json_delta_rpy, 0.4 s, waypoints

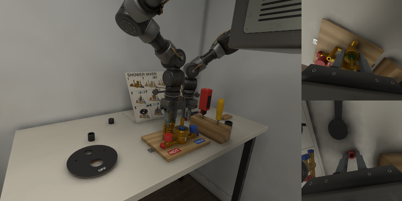R 551 -188 16, 0 0 -100, -96 -27 0, 25. L 439 37 77, 0 -1 -100, 24 -97 1, 42. Base. Camera -74 506 386, 79 -54 -29, -56 -83 4

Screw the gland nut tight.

{"right": {"position": {"x": -0.4, "y": 0.0, "z": -0.1}, "grip": 0.18}, "left": {"position": {"x": -0.7, "y": 0.1, "z": -1.2}, "rotation": {"roll": 0.0, "pitch": 0.0, "yaw": -53.4}, "grip": 0.33}, "base": {"forward": -0.1, "left": 0.0, "turn_left": 0.0}}
